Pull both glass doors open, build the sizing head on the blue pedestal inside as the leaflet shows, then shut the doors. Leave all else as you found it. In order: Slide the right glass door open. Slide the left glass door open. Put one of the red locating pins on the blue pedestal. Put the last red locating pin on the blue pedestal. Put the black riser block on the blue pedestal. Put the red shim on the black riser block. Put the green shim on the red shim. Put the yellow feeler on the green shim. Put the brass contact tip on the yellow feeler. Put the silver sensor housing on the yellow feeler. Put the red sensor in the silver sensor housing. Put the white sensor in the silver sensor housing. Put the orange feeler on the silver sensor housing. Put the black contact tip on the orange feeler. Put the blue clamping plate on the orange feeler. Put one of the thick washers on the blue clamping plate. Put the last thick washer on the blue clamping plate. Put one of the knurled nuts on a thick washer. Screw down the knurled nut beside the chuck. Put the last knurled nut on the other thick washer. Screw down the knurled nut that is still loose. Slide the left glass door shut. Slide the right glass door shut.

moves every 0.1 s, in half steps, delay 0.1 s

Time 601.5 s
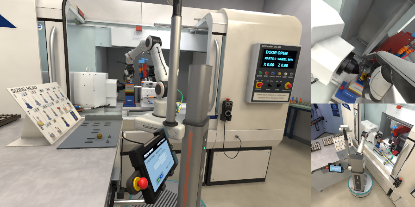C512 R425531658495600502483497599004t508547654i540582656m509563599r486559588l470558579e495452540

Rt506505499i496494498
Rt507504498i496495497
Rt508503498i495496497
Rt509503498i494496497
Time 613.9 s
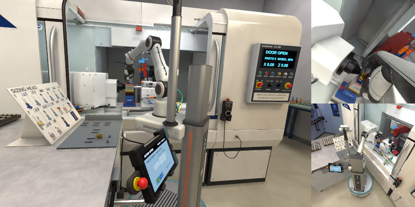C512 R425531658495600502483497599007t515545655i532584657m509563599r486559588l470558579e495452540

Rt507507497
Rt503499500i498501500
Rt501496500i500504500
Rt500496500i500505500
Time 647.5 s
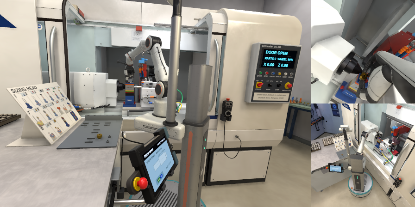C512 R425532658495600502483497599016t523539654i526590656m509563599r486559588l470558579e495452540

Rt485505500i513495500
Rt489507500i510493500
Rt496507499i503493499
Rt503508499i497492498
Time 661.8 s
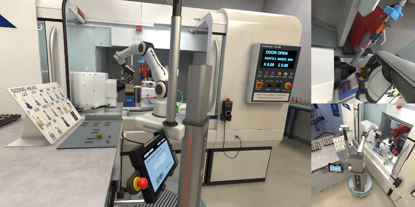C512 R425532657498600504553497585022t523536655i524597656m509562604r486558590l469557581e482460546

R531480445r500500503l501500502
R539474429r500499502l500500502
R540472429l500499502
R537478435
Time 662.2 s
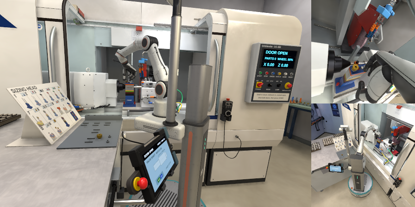C512 R432528645497600505553497585022t523536655i524597656m509562605r486557594l469557583e489452537

R531482445l501499501
R522486460
R513492478
hold
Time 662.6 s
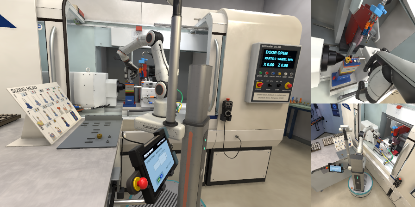C512 R438524635497600506553497585022t523536655i524597656m509562605r486557594l470555585e497446527

hold
hold
hold
R500502473500498500500
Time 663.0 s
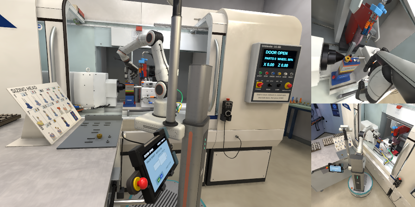C512 R438525634498600505553497585022t523536655i524597656m509562605r486557594l470555585e497446527

R498510443500494500500
R498516411499492498500
R498518396499490498500
R494522380497488499500
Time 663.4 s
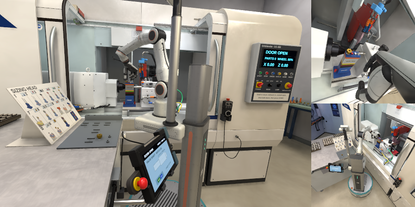C512 R437527621498600504550497587022t523536655i524597656m509562605r486557594l470555585e501444520

R495524373497486499500
R497526372497486499500
R496528370497486499500
R495528369497486499500
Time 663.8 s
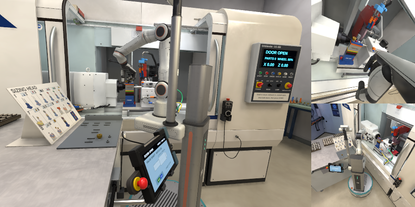C512 R436533594498600505540496591022t523536655i524597656m509562605r486557594l470555585e512441508

R494526371496486500500
R494526371495488498500
R496528370495488498500
R494528371495486498500
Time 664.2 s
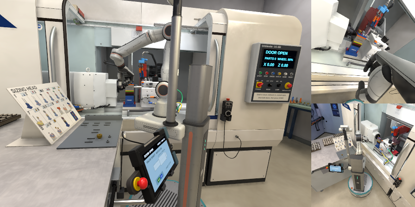C512 R435538569498600506533495594022t523536655i524597656m509562605r486557594l470555585e523441503

R495526373495486498500
R493528369493486499500
R493528369493486499500
R494528371495486498500
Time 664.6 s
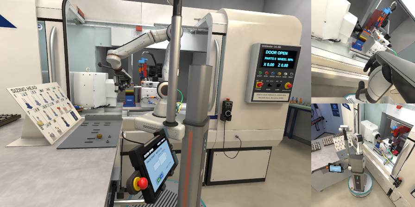C512 R434545538499600505522495597022t523536655i524597656m509562605r486557594l470555585e528441504

R494528371495486498500
R494528371493486499500
R494526371493486499500
R494526371495486498500
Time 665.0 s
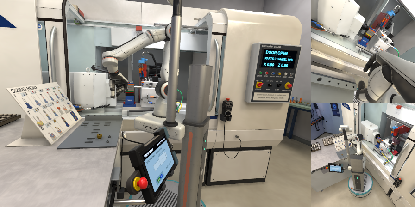C512 R433550510499600505512495599022t523536655i524597656m509562605r486557594l470555585e522441505

R493528369495486498500
R493528369495486498500
R495526373495486498500
R494526371495486498500
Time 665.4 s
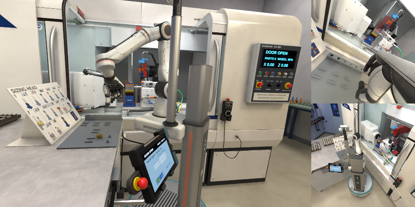C512 R431556482499600506502494600022t523536655i524597656m509562605r486557594l470555585e510441499

R495526373493486499500
R496528375493486499500
R496532379495486498500
R498544392495490498500
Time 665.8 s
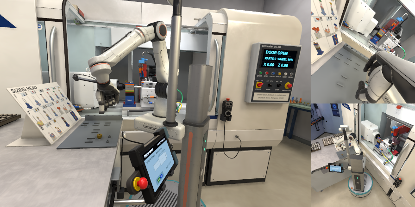C512 R430563455499600505492495600022t523536655i524597656m509562605r486557594l470555585e500445485

R499556409496492500500
R501558435
R505552455
R504542471
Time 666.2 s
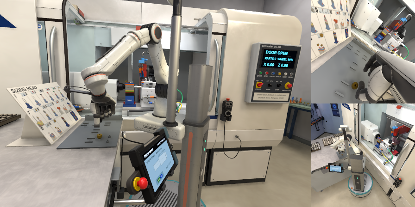C512 R431574437499600505488495599022t523536655i524597656m509562605r486557594l470555585e492452470

R502528481496498500500
R500514491
hold
hold
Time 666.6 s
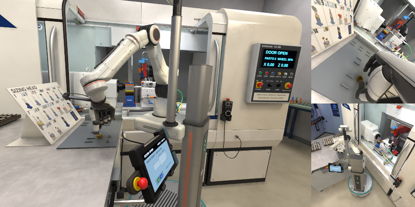C512 R431580433499600504487496599022t523536655i524597656m509562605r486557594l470555585e490455466

R501500502
hold
hold
R501498502
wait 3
R500500504
hold
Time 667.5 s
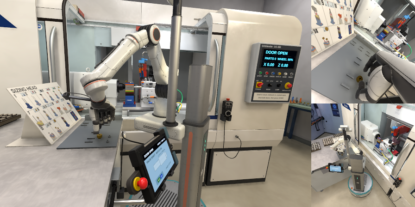C512 R431580433499600503487497599022t523536655i524597656m509562605r486557594l470555585e490455466

hold
hold
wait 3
R502510504
R505524506
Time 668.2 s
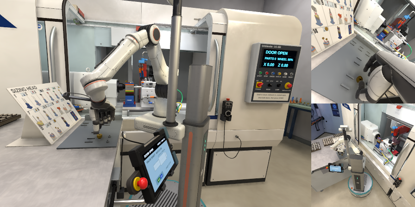C512 R431580434499600503487497599022t523536655i524597656m509562605r486557594l470555585e490455466

R507536505
R506540504
R504532503
R502518504
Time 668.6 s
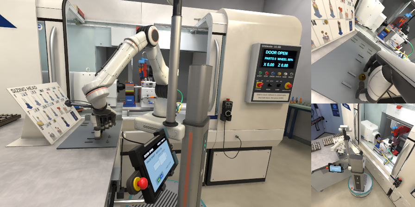C512 R432588434500600504487496599022t523536655i524597656m509562605r486557594l470555585e489457463

hold
R501500502
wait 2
Rt501505500i500495500
hold
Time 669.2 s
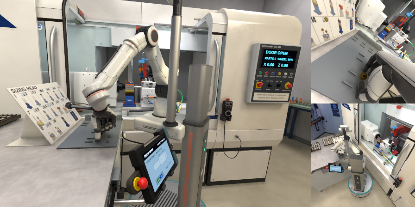C512 R432590434499600503487497599022t523536655i524597656m509562605r486557594l470555585e488457462

Ri501495500
Rt500502500i500495500
Ri500495500
Rt500497500i501495500
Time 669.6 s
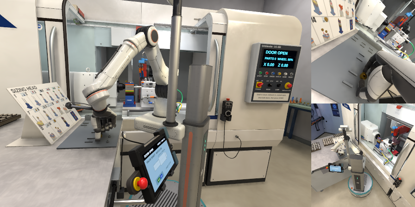C512 R432590434499600503487497599014t524541655i524591657m509562605r486557594l470555585e488457462

Ri501495500
Ri501495500
Ri500495500
Rt500505499i500499499m500500499r500500499l500500499
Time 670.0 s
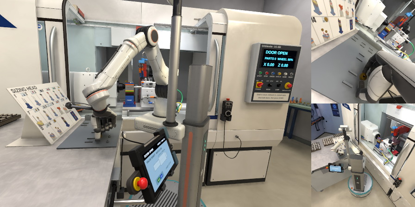C512 R432590434499600503487497599014t524538655i526585657m509562605r486557594l470555585e488457462

Rt500507499i500498498m500500496r500501497l500501497
Rt501509498i501496497m500499495r500500496l501500496
Rt501506498m500500495r500500496l501501496
Rt501507498i501493497m500500495r500500496l501501496
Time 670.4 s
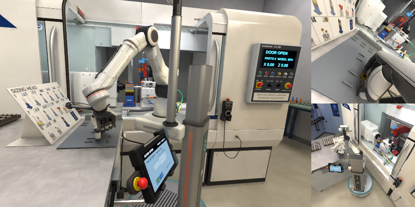C512 R432590434499600503487497599010t524542655i526585656m509562601r486557591l470556581e488457462

R501496502m500500496r500500496l501501497
R501490502m500500496r500501496l500501497
R501482502i501494498m500500496r500501496l500501497
R499472503m500500496r500501496l500501497
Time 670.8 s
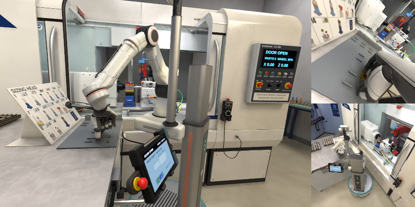C512 R432588434499600503487497599010t524542655i525585656m509562595r486557586l470557577e488457463

R499466503m500500496r499501496l500501497
R501468502
R503474501m500501497r499502498l500501498
R501478502
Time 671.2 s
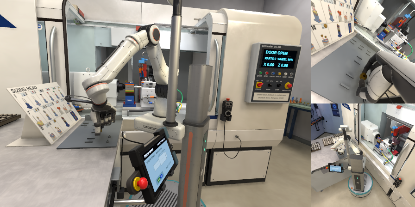C512 R432582434499600503487497599010t524542655i525585657m509562591r486558581l469559573e490455466

R501484502
Rm500501499r500502498
hold
hold
hold
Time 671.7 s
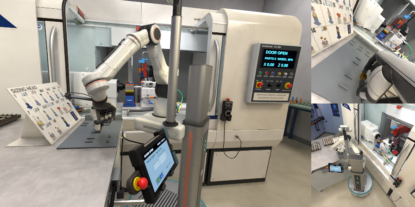C512 R432580434499600503487497599011t524542655i525585657m509564589r486561579l469559572e491454467

hold
R500478504
R500458509
R503442532
R505440560
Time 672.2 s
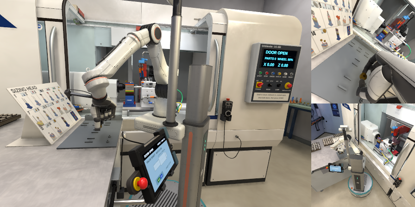C512 R432577435499600503487497599011t524542655i525585657m509564589r486561579l469559572e493452469

R506442593
R506452615
R506460629502500499500
R508464632
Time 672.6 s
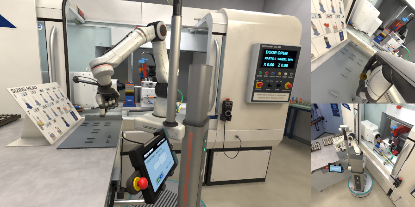C512 R433563453499600502486498599011t524542655i525585657m509564588r486561579l469559572e501445485

R509466634
R508464637504500500500
R508464632
R508464632
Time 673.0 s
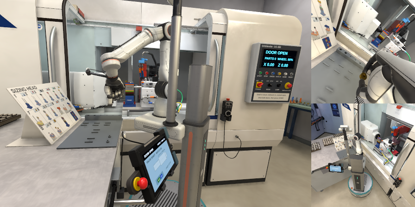C512 R434556482500600501486499599011t524542655i525585657m509564588r486561579l469559572e516441503

R510466632505500502500
R509464634
R509464636
R506464633
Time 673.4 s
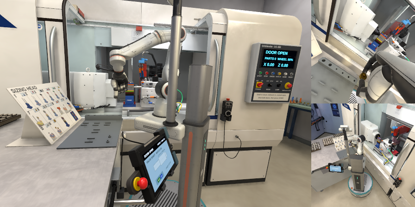C512 R436548510500600501485499599011t524542655i525585657m509564588r486561579l469559572e535442510

R507464635
R509464634
R509464634507500501500
R509462634
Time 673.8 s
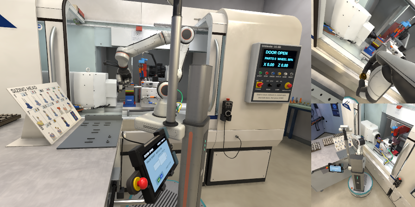C512 R437541538500600500485500599011t524542655i525585657m509564588r486561579l469559572e546445503

R508462632
R508464632
R507464635
R508462637
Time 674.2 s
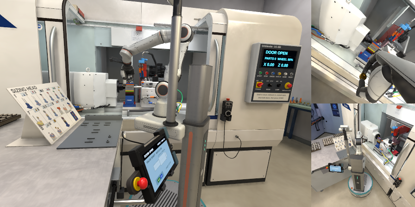C512 R438533567500600500484500599011t524542655i525585657m509564588r486561579l469559572e541444495

R507462635
R507462635
R509464636
R509464634505500502500
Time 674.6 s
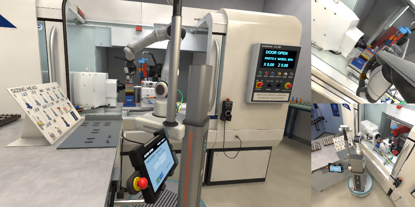C512 R440525596500600501484499599011t524542655i525585657m509564588r486561579l469559572e527441497

R509464634
R508464632506500499500
R508462637
R507466635
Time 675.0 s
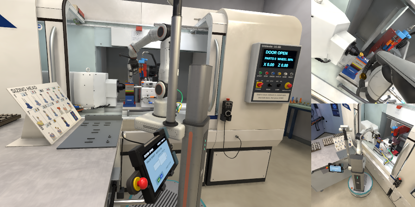C512 R441518624500600501484499599011t524542655i525585657m509564588r486561579l469559572e514441510

R506478629
R504496621504500503500
R502522593
R499542561
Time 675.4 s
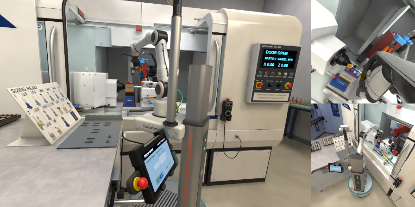C512 R442514652500600501483499599011t524542655i525585657m509564588r486561579l469559572e504446529

R498540532
R498530519
R499516507504500500500
hold
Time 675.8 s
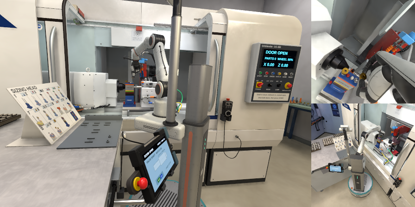C512 R442522661500600502483498599011t524542655i525585657m509564588r486561579l469559572e501449537

hold
hold
hold
hold
hold
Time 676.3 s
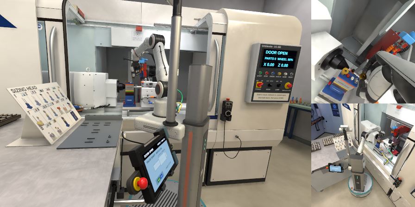C512 R441523662500600503483497599011t524542655i525585657m509564588r486561579l469559572e501449537

R502496495
hold
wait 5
R501504497
R501510497501500502500
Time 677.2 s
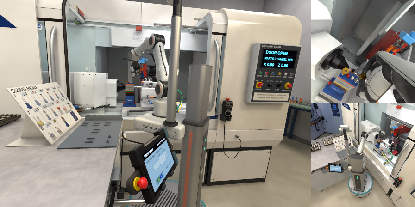C512 R441522661500600503483497599011t524542655i525585657m509564588r486561579l469559572e501449536

R501516497502500504500
R503518496502500504500
R503514496502500504500
R503510496t500507497
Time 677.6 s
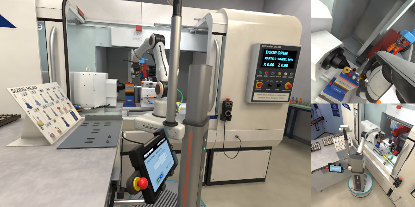C512 R441526661498600504483496599011t524542655i525585657m509564588r486561579l469559572e502449536

hold
hold
R501498497
hold
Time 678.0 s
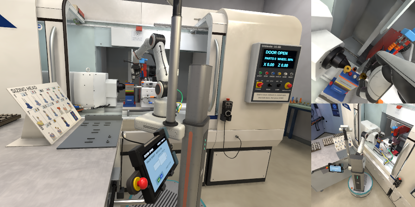C512 R441527661497600504483495598010t524543654i525585657m509564588r486561579l469559572e502448536

hold
R501500497
R501502497
R501502497
R502502499
R502502499
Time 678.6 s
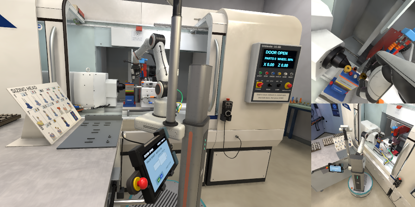C512 R441528661497600504483496598010t524543654i525585657m509564588r486561579l469559572e502448536

R501502497
R501504497t501506499i501494498
R501506497
R503506496i501493497
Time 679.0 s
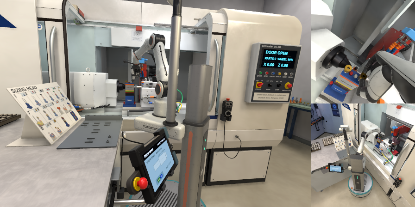C512 R441529661497600504483496598009t524544654i525584657m509564588r486561579l469559572e502449536

R503504496
R501496497
hold
hold
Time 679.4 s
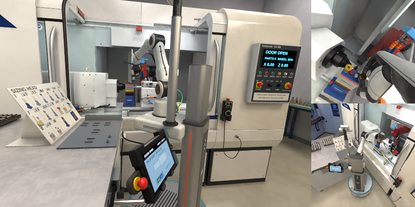C512 R441530661497600504483496598010t524543655i525585658m509564588r486561579l469559572e502449536

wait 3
Rt501506498i501495498m500500501r500500501l500500501
Rt500498500i500502500m500500503r500499502l500499502
Rt500495500i501505500m500499504r500499503l501499503
Rt495496500i504503500m500499504r500499503l501499503
Rt490500500i510500500r500499503
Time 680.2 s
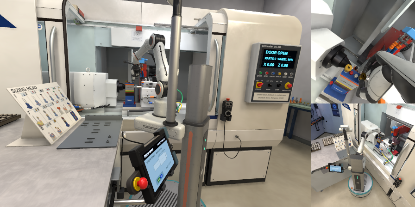C512 R441530661497600504483496598015t523540655i526589658m509563592r486560582l469558575e502449536

Rt486504500i513496500m500500502l500500502
Rt488506500i511494500m500500502r500500502
Rt495507499i505494499m500500502r500500502l501500502
Rt502508499i498492498m500500502
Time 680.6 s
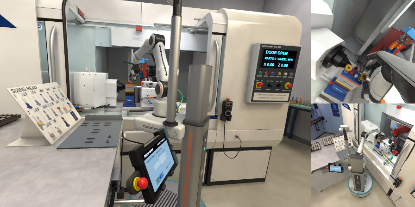C512 R441530661497600504483496598008t508544655i540584658m509563595r486560585l469558577e502449536

Rt506509498i495491497
Rt507506499i495493498m500500501r500500501
Rm500500501l500500501
Rt507505499i495495497
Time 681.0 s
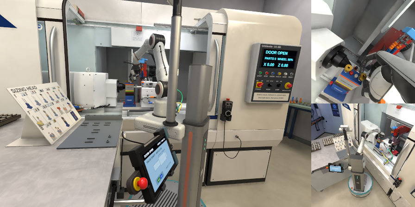C512 R441530661497600504483495598002t510548655i538580658m509563597r486560586l470558578e502449536

Rt508504498i495495496m500500501
Rt509504498i494495497
Rt510504497i493495496
Rt510505497i493494496
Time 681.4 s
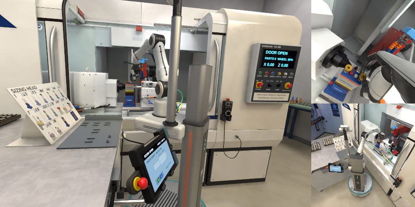C512 R441530661497600504483495598006t514546655i534583658m509563598r486560587l470558579e502449536

Rt510506497i495494496r500499501
Rt508507497i497493497
Rt504500500i498500500
R500498496t501497500i499503500
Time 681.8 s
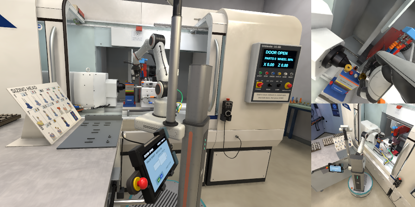C512 R441530661497600504483496598010t523543655i526585658m509563598r486559587l470558579e502449536

Rt500496500i500504500
Rt498497500i502503500
Rt492499500i507500500
Rt487503500i512497500m500500501
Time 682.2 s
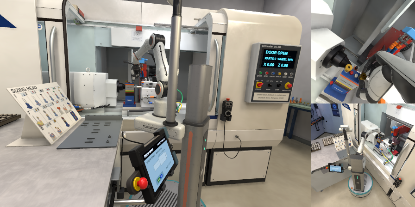C512 R441530661497600504483496598016t522539655i527589658m509563598r486559587l470558579e502449536

Rt487506500i513494500
Rt492507500i508494499
Rt499507499i501493498
Rt505509498i496492497
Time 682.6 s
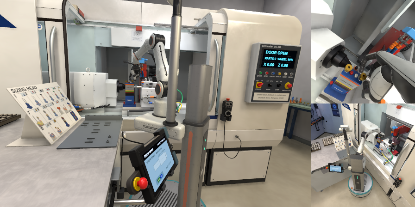C512 R441530661497600504483496598006t507546655i541583658m509563598r486559587l470558579e502449536

Rt506509498i494491497
Rt506505499i495494498
Rt506504499
Rt508503498i495495497
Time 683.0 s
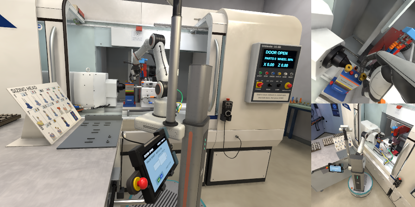C512 R441530661497600504483495598001t510549655i538581658m509563598r486559587l470558579e502449536

Rt509503498i494495497
Rt510504498i494495497
Rt510505497i494495496
Rt509506497i494494496
